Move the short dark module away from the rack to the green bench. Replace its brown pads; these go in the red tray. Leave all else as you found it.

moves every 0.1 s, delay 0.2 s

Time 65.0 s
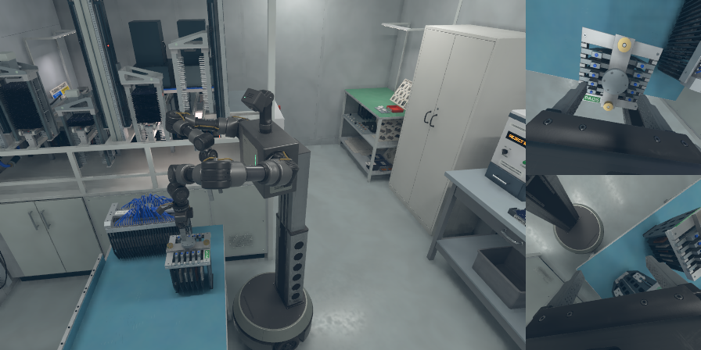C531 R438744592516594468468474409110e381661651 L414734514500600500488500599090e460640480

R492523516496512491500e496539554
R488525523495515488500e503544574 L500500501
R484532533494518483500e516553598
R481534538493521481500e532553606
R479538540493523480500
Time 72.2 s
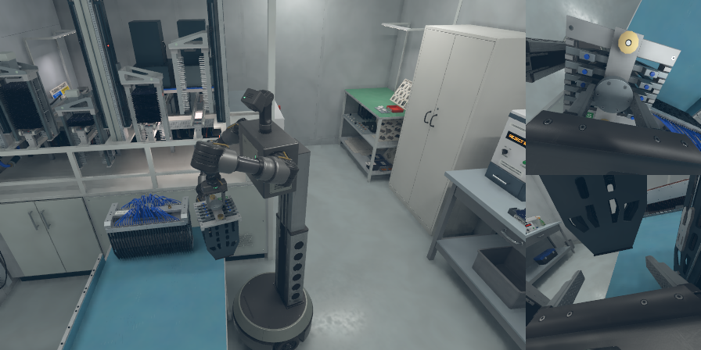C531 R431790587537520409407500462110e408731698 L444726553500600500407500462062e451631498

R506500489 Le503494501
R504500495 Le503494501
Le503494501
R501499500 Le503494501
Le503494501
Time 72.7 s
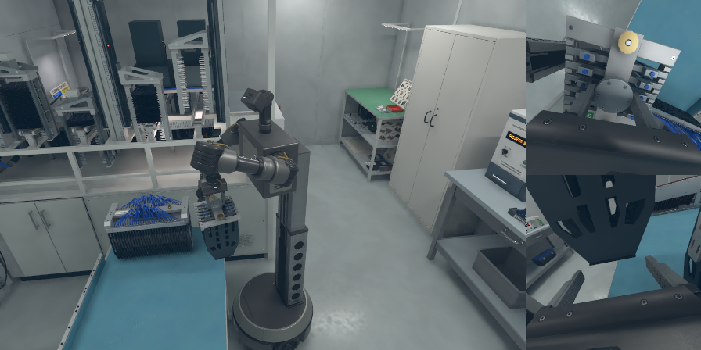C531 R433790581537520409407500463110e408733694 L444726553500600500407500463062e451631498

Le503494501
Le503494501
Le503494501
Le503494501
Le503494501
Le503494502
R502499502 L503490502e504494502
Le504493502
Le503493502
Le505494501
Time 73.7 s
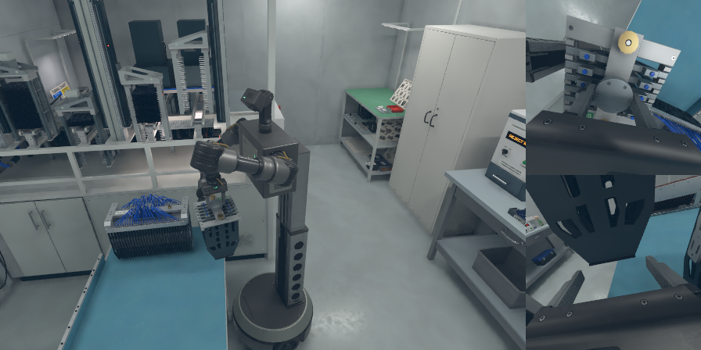C531 R433790581537520409407500463110e408733694 L444726553500600500407500462062e451631498

R502499501 Le504495502
Le503495502
Le503495502
Le503495502
R503500499 Le503495502
R506500496500501500500 Le503495502
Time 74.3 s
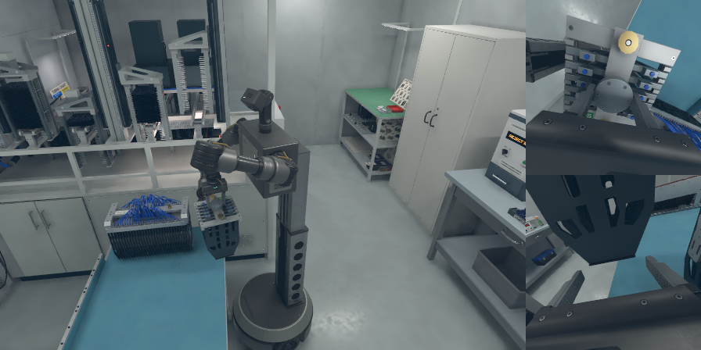C531 R433790582537520409407500463110e408733694 L444726553500600500407500463062e451631498

R509501490 Le503495501
R511502485500502500500 Le503495501
R511502482 Le503495501
R509503483 Le503495501
R507502486 Le503495501
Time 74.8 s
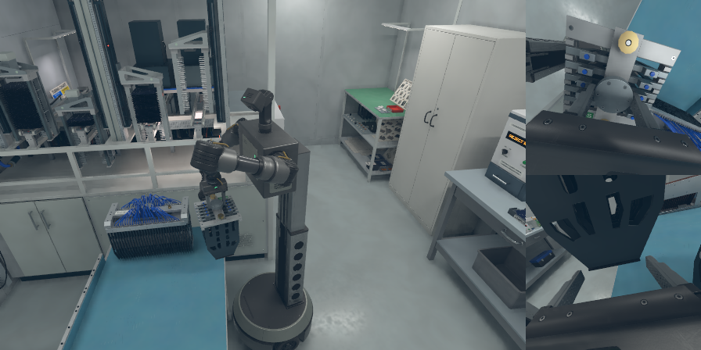C531 R437791575535520408406500465110e409737690 L444726553500600500407500463062e451631498

R505502491 Le503495502
R503500496 Le503495502
R502500499 Le503495502
Le503495502
R502499501500500500460 Le503495502
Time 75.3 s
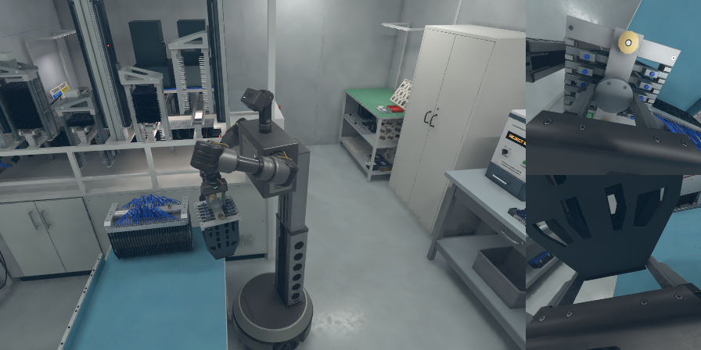C531 R439792571535520408406500465110e410739686 L444726553500600500407500463062e451631498

R502499502500500500460 Le503495502
R501499501500500501460 Le503495502
R501499501500500501490 Le503495502
R502499501499500500490 Le503495502
R502499501499500500490 Le503495502
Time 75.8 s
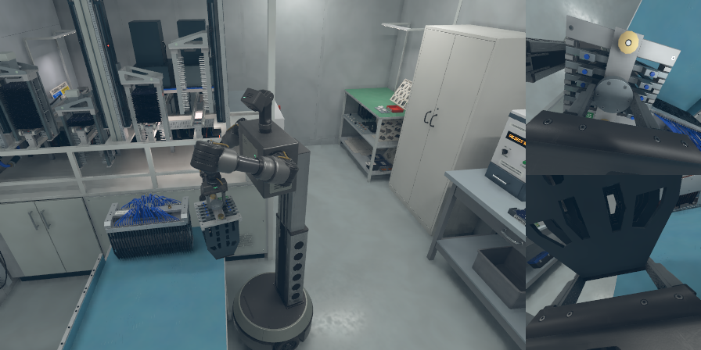C531 R439792571535520408406500465101e410739686 L444726553500600500407500463062e451631498

Le503495502
R501499501500500501500 Le503495502
Le503495502
Le503495502
Le503495502
Le503495502
Le503495502
Le503495502
Le503495502
Le503495502
Le503495502
Le503495502
Le503495502 B496500497
Le503495502 B489500492
Le503495502 B481500485
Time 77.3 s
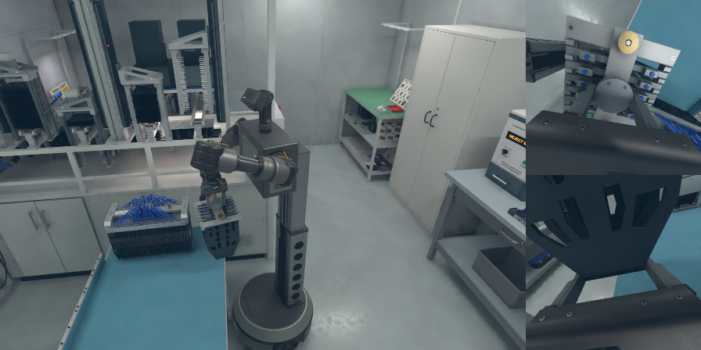C531 R439792571535520408406501465101e411739686 L444726553501600500407501463062e451631499

Le503495502 B474501478
R505498504 Le502495503 B466501472
L504490504e502495503 B459501468
Le503495503 B453502465
L503490502e504495503 B448502460
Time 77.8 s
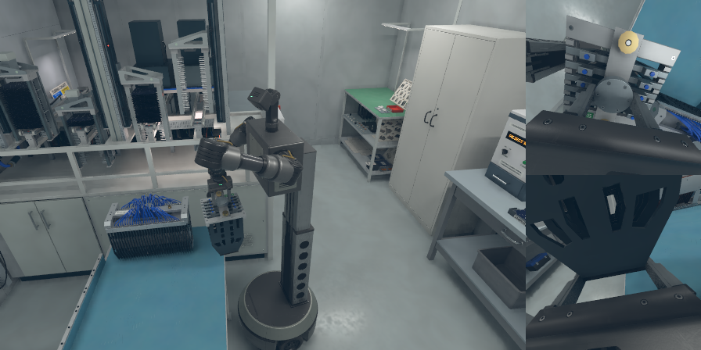C531 R449792581528520406404501472101e432739700 L453726563501600500405501470062e457631510

Le504494502 B443502458
Le503494502 B439503455
Le503494501 B434503451
Le503495501 B431503450
Le504495501 B430503449
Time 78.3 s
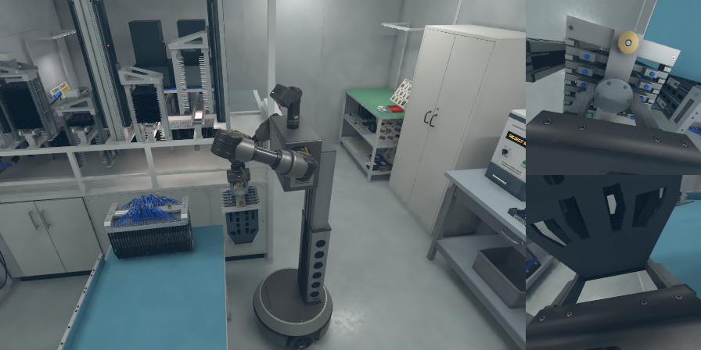C531 R478792604511520403401501489101e479739722 L479726586501600500401501487062e472631531

Le504494501 B429504447
Le504494500 B429504447
Le504495500 B430504450
Le504494500 B431503451
Le504495500 B434503452
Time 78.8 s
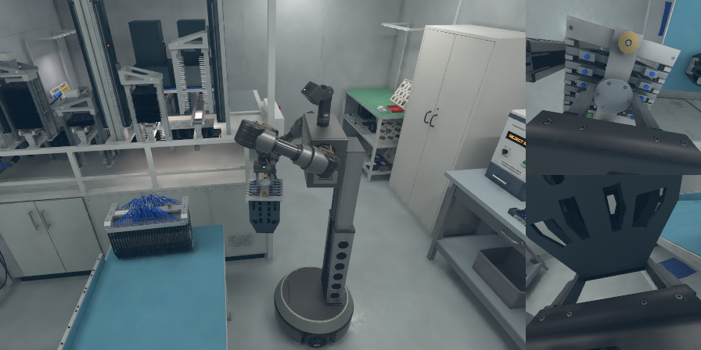C531 R511792621493520402400501508101e540739738 L509726603500600499400500506062e494631552

Le504494500 B438503454
Le504494500 B443503458
Le504494499 B447502462
Le504495499 B453502467
Le503495499 B459502470
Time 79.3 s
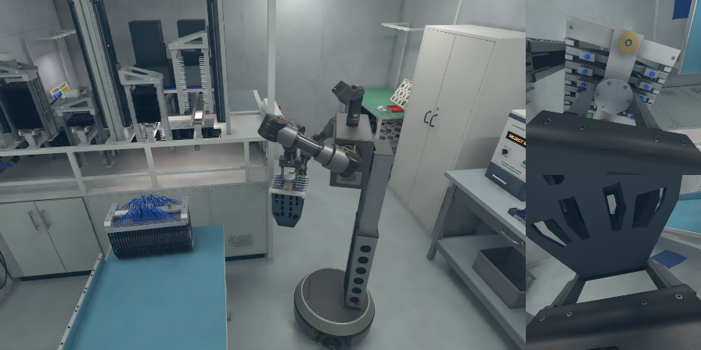C531 R547792631475520405403500525101e593739742 L541726614500600499403500523062e516631566

L499492499e504494498 B466501475
Le503494499 B473501481
Le504494497 B481501487
R499500499 L498492500e504496497 B488501491
Le503495498
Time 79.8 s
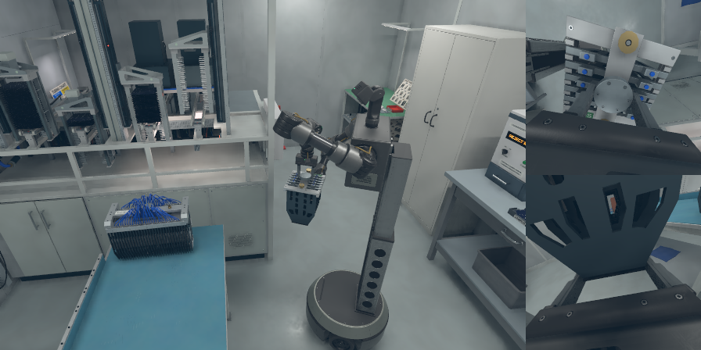C531 R567792634466520408406500535101e621739740 L560726617500600500406500533062e529631572

Le503494499
R499500500 Le504493500
L501491500501499501500e505493499
Le504493500
L504490500e504493499
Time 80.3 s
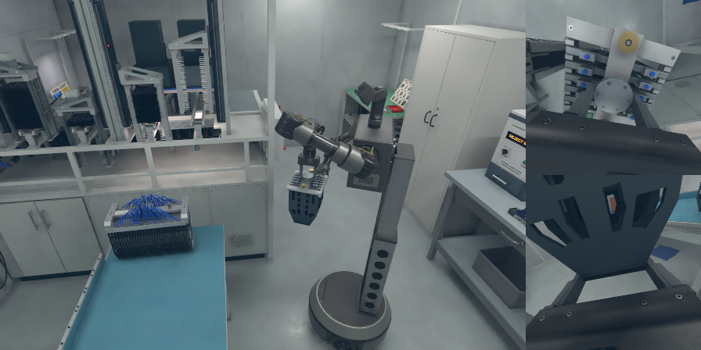C531 R568792634466520408406501535101e622739740 L560726617501600499406501533062e530631572

Le503495498
Le504494499
Le504494499
Le504493499
L502491500 B500500500
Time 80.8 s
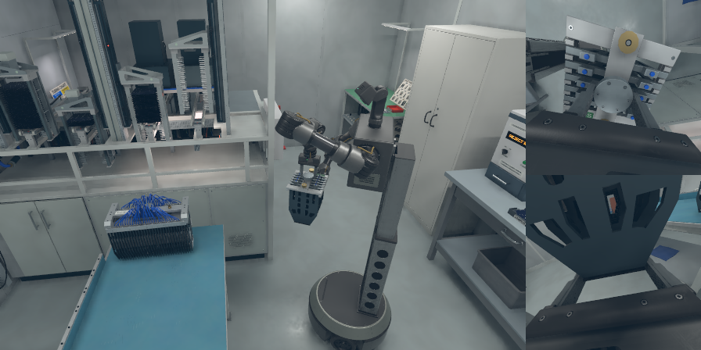C531 R568792634465520408406500535101e623739740 L561726617500600500406500533062e529631572

hold
hold
L502491500 B502500497
R501499500500500500500 B508500487
B516500473
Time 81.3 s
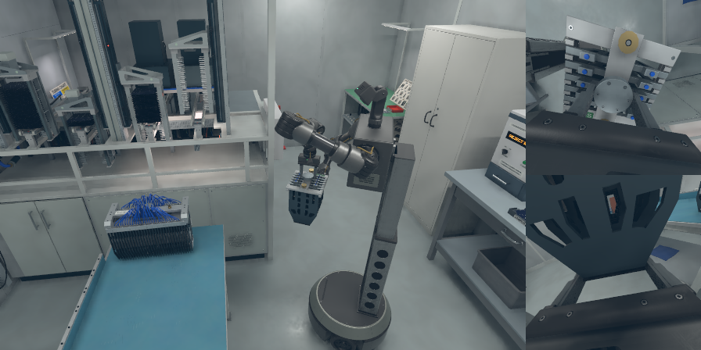C531 R568792634465520408406500535101e623739740 L561726617500600500406500533062e529631572

R499500502 L499492503500500500500 B524499458
L498492505 B531498446
B537498436
B540497430
L503491501 B544496423
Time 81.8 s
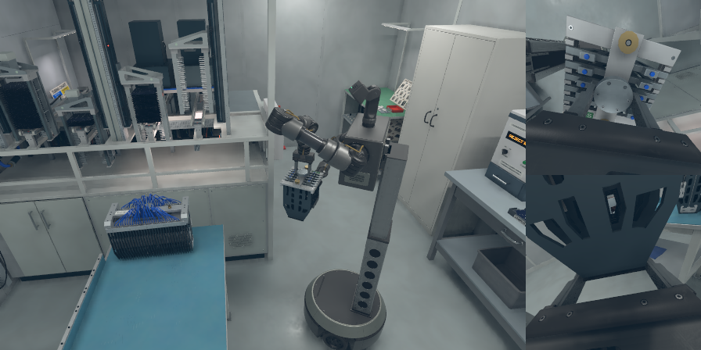C531 R561792649454520413412500547101e629739748 L551726633500600500411500545062e511631596

R504499500 B547496421
B548496423
B546496424
B543496428
B540496436
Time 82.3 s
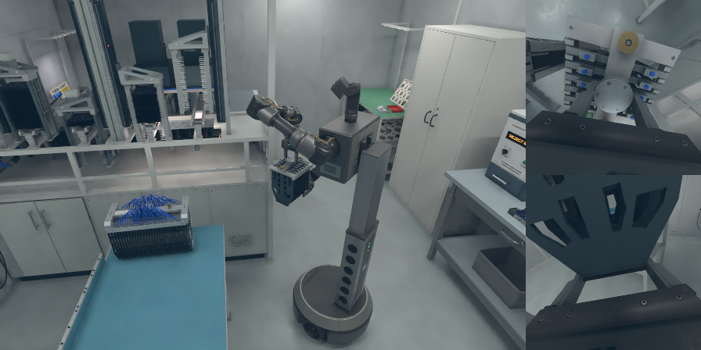C531 R553792684432520430428500570101e646739760 L539726671500600500427500568062e491631648

B534497447
B528498458
R501498496 B520498470
L501490495 B512498481
hold
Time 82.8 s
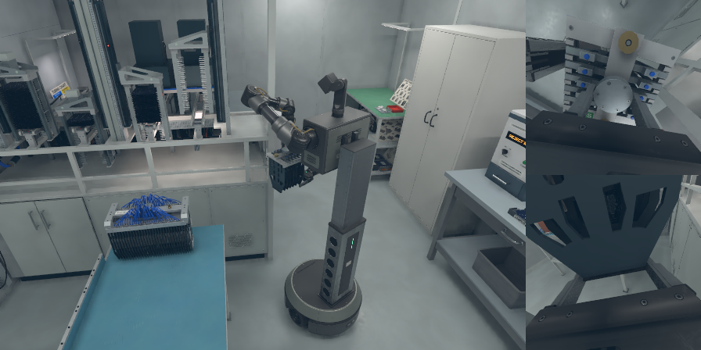C531 R553792712419520446445501583101e660739765 L538726703500600499443501582062e485631685

R501499496 L502490495 B501499500
L502490495 B501499498
B502499495
B503499494
B504499493
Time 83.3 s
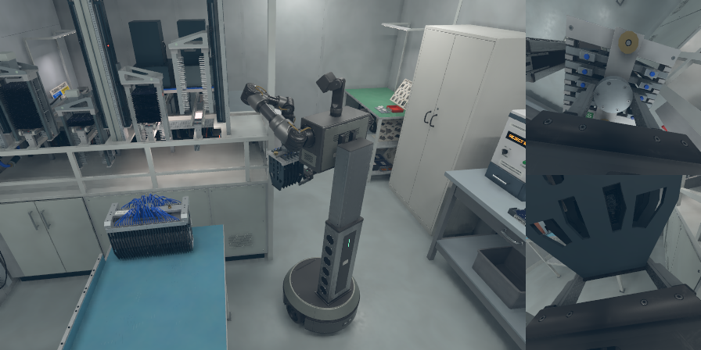C531 R553792714417520448447500585101e660739766 L538726705500600500445500583062e485631689

B505499492
B506499491
B507499490
B507499489
B508499489
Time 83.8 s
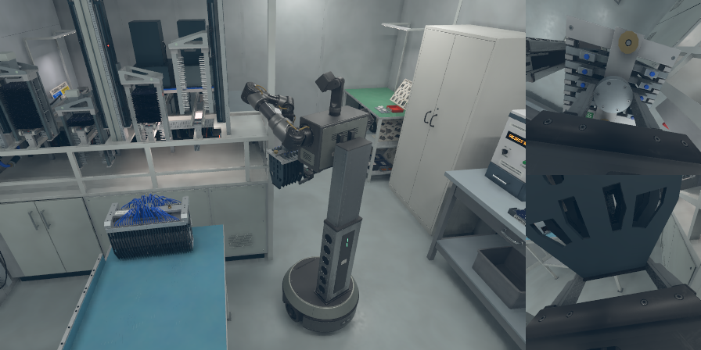C531 R554792719415520450449500586101e663739766 L538726710500600500448500585062e485631696

B509499487
B509499487
B509499486
B510499485
B510499485
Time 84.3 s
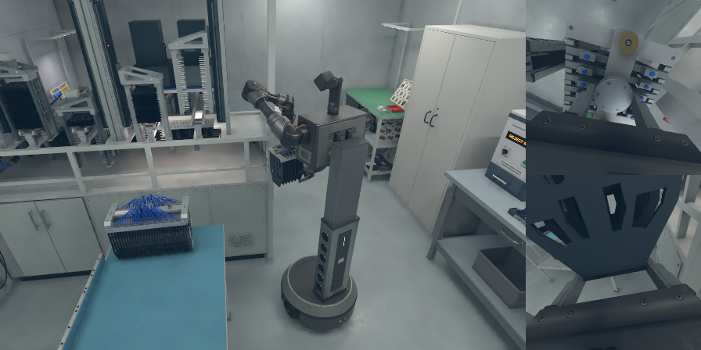C531 R556792726413520455455500589101e667739767 L539726718500600500453500588062e485631706

B510499485
B511499483
B511499484
B511499484
B510499484
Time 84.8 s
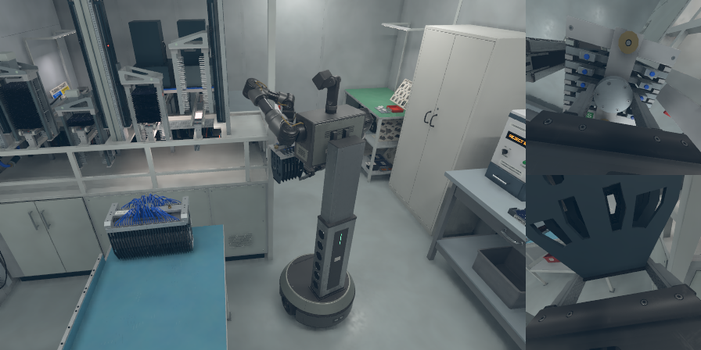C531 R558792733410520461460500592101e671739768 L541726727500600500458500591062e486631719

B510499485
R501499498 B510499485
B510499485
B509499486
B508499487
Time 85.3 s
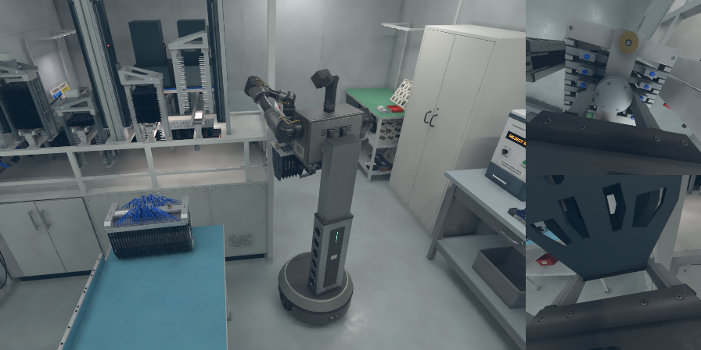C531 R560792741408520466466500594101e676739769 L543726735500600500464500593062e488631731

B508499487
B508499488
B507499490
B506499491
B505499491
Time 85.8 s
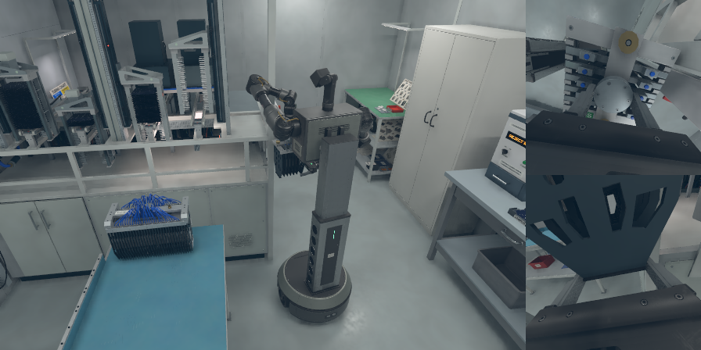C531 R563792747406520471471500596101e679739769 L545726743500600500469500595062e489631741

B505499491
B504499492
B503499494
hold
R499499504500505501490 B501499497
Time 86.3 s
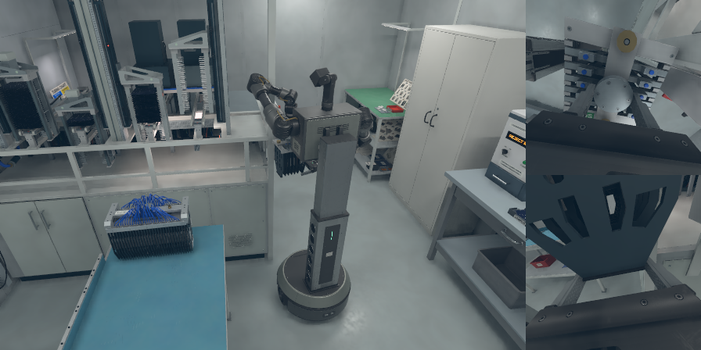C531 R564792749407520469469501595100e680738770 L546726744500600500469500595062e491631745

R499498503501504501490
R498498502501504501490
hold
hold
hold
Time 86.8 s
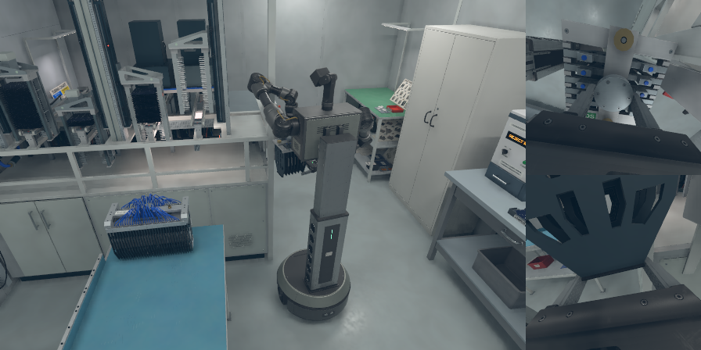C531 R565792750406520471471501596097e681738770 L547725745500600499470501595062e491631746

hold
hold
R500500501500500500500 L500492502500500500500 B500500500
hold
hold
hold
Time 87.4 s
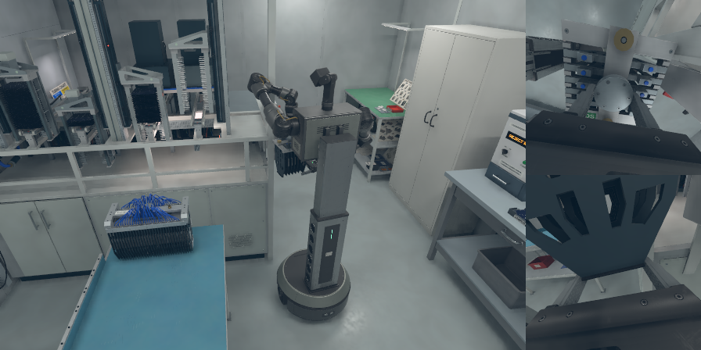C531 R565792750407520470470501595097e681738770 L547725745500600499469501595062e491631746

hold
hold
hold
hold
hold
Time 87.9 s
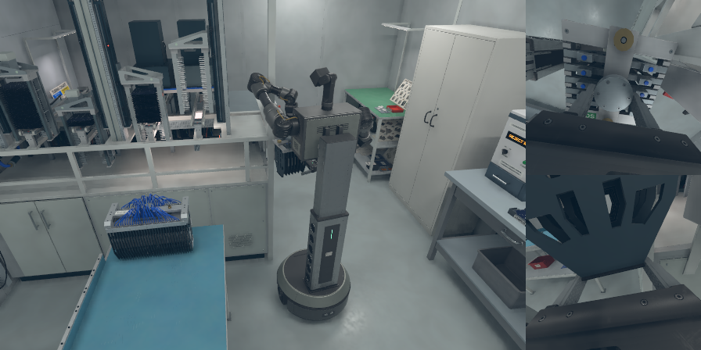C531 R565792750407520471470501595097e681738770 L547725745500600499470501595062e491631746

hold
R500500499500500500500 L500491499500500500500
hold
hold
L501491499
hold
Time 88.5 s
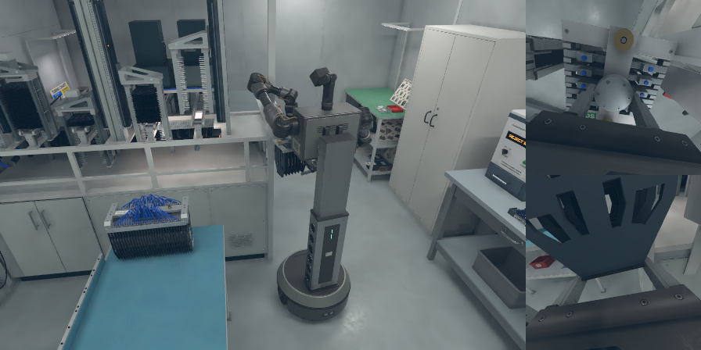C531 R565793750407520470470501595097e681738770 L547725745501600498469502595062e491631746

B497500500
B489500500
R501499498 B478500499
B467500495
B457501492
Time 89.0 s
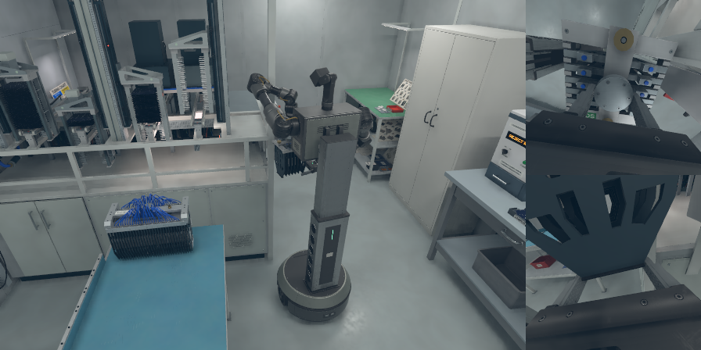C531 R565793745407520469469502595097e681738766 L547726740501600498468502595062e491631740

B448501493
B442501495
R502499498 B438501496
B435501496
L500491498 B436501497
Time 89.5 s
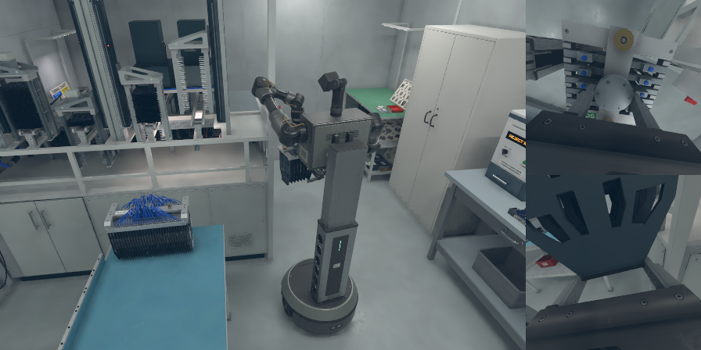C531 R575793715407520470470501595097e690738738 L558725710501600498469502595062e500631713

B438501497
B442501498
B449501499
B457501500
B468501501
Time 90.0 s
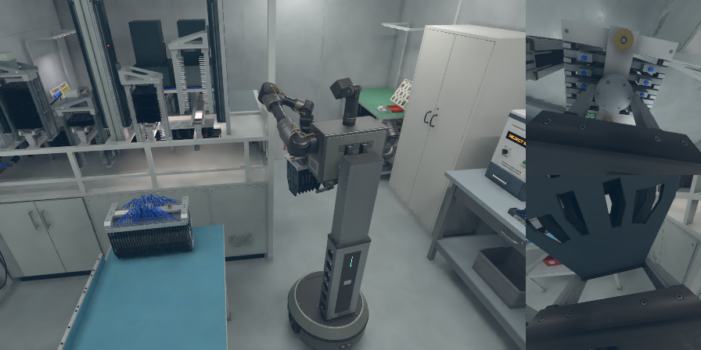C531 R584792686406520471471501596097e700738706 L567725681501600499470501595062e510631683

B479501501
B490501502
hold
hold
hold
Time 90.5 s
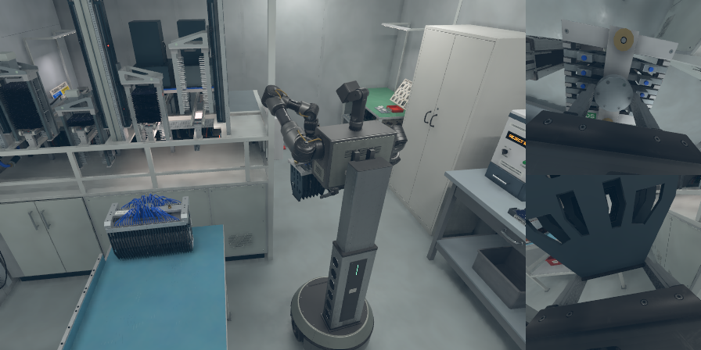C531 R587792677406520471471501596097e703738696 L569725672501600499470501595062e513631673

hold
hold
hold
hold
hold
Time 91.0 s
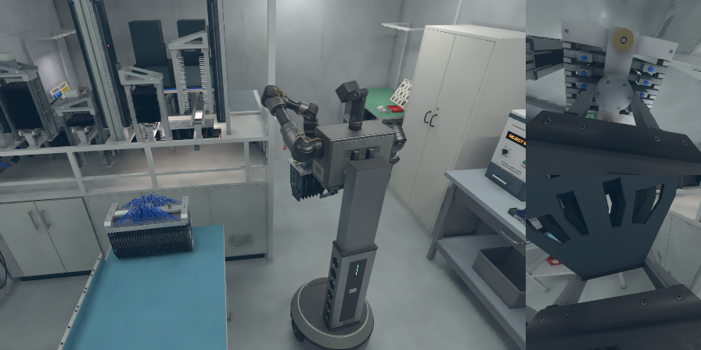C531 R587792677407520471470501596097e703738696 L569725672501600499470502595062e512631673

B500500500
B501500496
B502500488
B503500477
B504500467
